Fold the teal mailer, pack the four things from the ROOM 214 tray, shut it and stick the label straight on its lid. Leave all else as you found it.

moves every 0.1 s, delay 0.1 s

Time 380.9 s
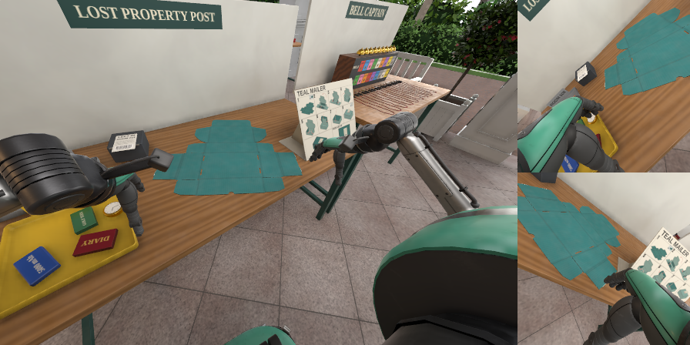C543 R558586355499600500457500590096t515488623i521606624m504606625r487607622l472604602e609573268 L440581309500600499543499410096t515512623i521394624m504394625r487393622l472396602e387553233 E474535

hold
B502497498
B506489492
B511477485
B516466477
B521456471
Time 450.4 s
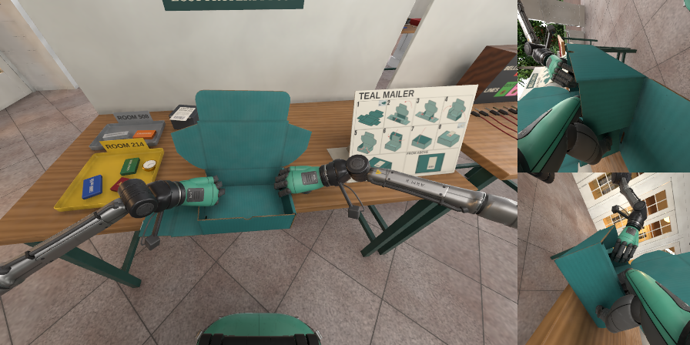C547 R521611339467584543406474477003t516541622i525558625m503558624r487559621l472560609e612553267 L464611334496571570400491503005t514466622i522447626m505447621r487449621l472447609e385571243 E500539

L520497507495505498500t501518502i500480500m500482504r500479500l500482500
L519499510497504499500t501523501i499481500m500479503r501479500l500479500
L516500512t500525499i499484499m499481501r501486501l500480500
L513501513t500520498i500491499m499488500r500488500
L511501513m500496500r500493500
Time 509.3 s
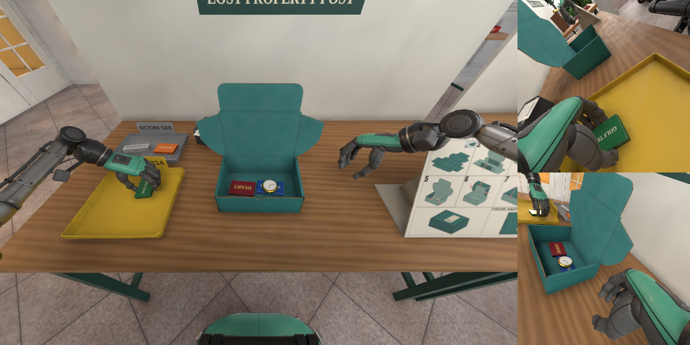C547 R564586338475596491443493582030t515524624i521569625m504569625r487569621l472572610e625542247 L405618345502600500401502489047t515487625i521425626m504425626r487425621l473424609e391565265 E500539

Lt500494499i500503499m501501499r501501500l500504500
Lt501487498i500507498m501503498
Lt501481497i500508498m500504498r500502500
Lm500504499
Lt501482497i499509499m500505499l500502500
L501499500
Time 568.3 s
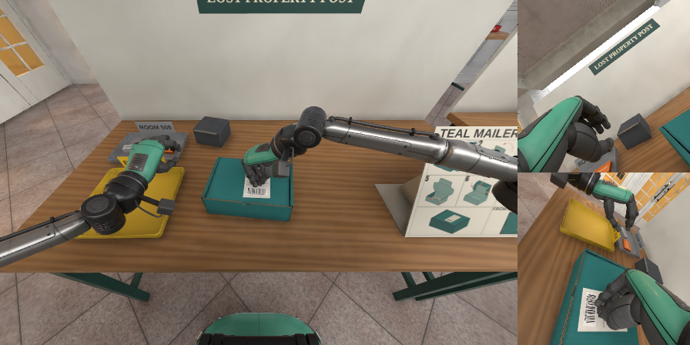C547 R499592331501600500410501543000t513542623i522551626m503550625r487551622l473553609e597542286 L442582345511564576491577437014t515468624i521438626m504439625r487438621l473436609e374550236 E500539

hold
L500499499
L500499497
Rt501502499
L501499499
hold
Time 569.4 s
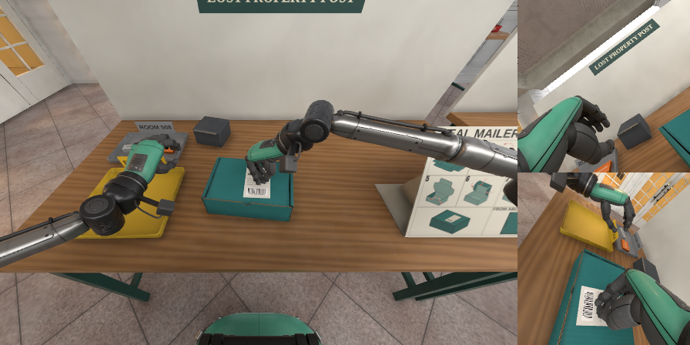C547 R503586330501600500410501543000t514539624i522553626m504554626r487554622l472556610e600540284 L442581345511564576491577437025t515473624i521433626m504433625r487432622l473430610e374550235 E500539

R550474494i499516499m500514499e534487468
R554484493i499510499m500507499r500510500e532490464
R556489493499500500500t500498500l500504500e531493460
R557492493i499501500l500502500
R552493494
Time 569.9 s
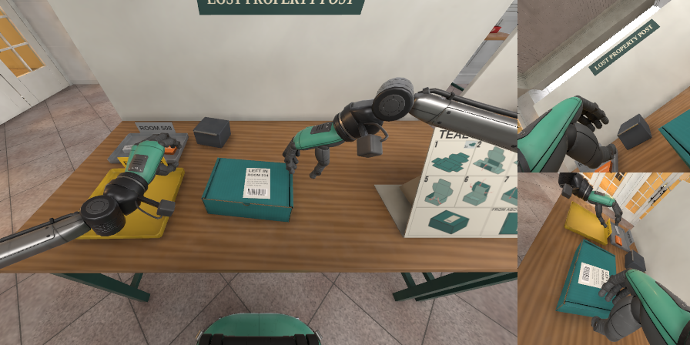C547 R530576327500600500410500543035t515522624i522572625m504571625r487572622l472574609e616535267 L442582345511564576491577437035t515478624i521428626m504428625r487428622l473426610e374550236 E500539

R532496496
hold
hold
hold
hold
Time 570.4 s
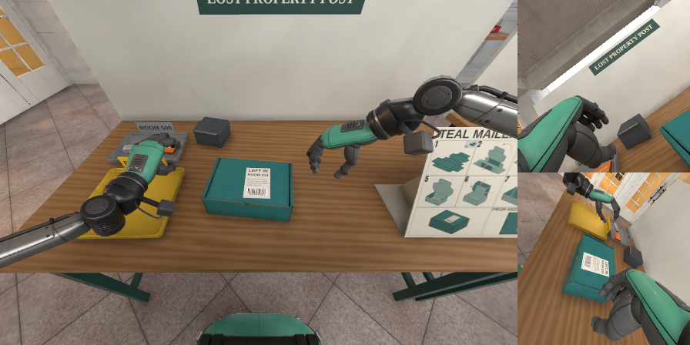C547 R541575325500600500409500542035t515522624i521571626m504572625r487573622l472575609e622534257 L442582345511564576491577437035t515478624i521428626m504428625r487428622l473426610e374550235 E500539

hold
hold
hold
hold
hold
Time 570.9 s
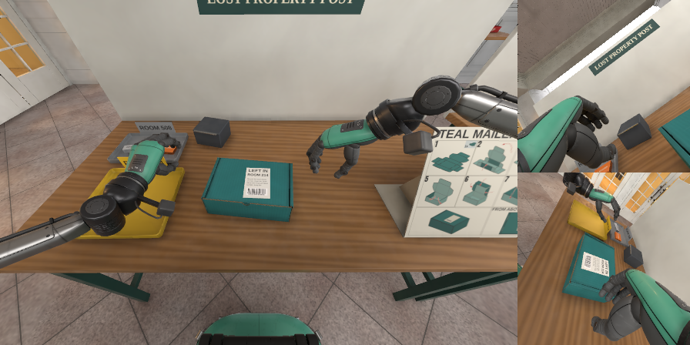C547 R541575325500600500409500542035t515522624i521571626m504572625r487573622l472575609e622534257 L442582345511564576491577437035t515478624i521428626m504428625r487428622l473426610e374550236 E500539

hold
hold
hold
hold
hold
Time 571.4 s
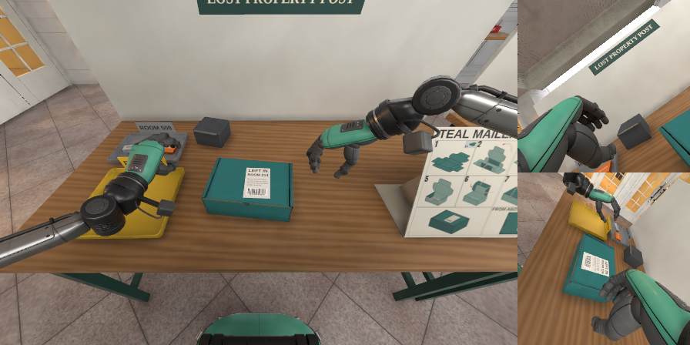C547 R541575325500600500409500542035t515522624i521571626m504572625r487573622l472575609e622534257 L442582345511564576491577437035t515478624i521428626m504428625r487428622l473426610e374550236 E500539

done
